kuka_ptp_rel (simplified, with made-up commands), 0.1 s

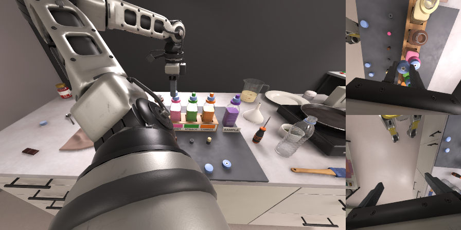R joints 136 26 -96 97 -47 100 -108, 340 -72 380, 0 0 -100, 0 100 0, 110. L joints 38 137 -51 112 -57 76 140, 199 531 237, 1 0 -100, 39 92 0, 31. Torso joints 475. Base. Head 74 37. Camera 65 83 462, 22 77 -60, 96 -28 0

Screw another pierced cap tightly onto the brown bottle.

R: PTP_REL {A1 0.02, A2 -0.05, A3 0.02, A4 -0.12, A5 0.03, A6 0.07, A7 -0.03}
L: PTP_REL {A1 2.54, A2 -0.20, A3 -1.83, A4 -2.81, A5 -1.11, A6 2.65, A7 1.04}
L: GRIP(0.0)
